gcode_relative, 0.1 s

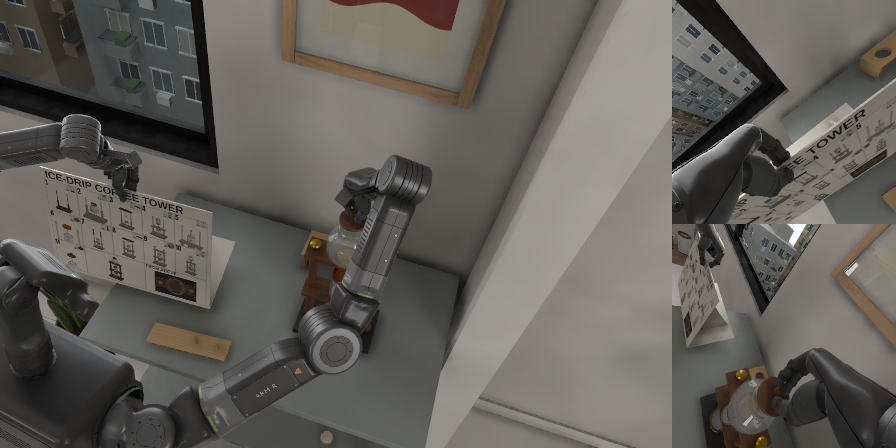R 570 -349 1178, 0 1 -100, 66 75 1, 10, tips 16 35 124, 24 61 125, 6 58 126, -10 43 56, -22 42 51. L 474 166 1048, -22 -3 -97, -97 -13 23, 0, tips 15 -40 124, 23 -53 125, 7 -52 125, -10 -43 56, -22 -42 51. Base. Camera -161 -559 2037, 61 21 -76, 42 -90 9

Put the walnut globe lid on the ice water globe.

T1 G91 G1 X-0.7 Y-0.6 Z-0.9 A0.0 B0.0 C0.0 S0.0
